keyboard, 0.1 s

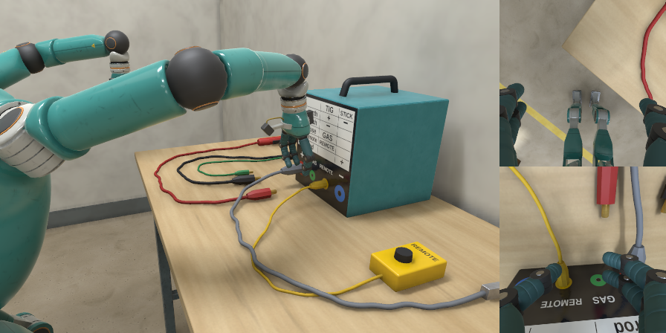R 121 314 836, 13 98 12, -39 -6 92, 46, tips 0 -33 145, 12 30 147, -12 30 147. L -404 270 1158, 0 100 0, 86 0 -52, 126, tips 0 75 145, 12 -74 147, -12 -74 147. Base. Camera 410, 0 35 94, 100 0 0

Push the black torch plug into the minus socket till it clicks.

R> a19 f1 w10 e1 z2
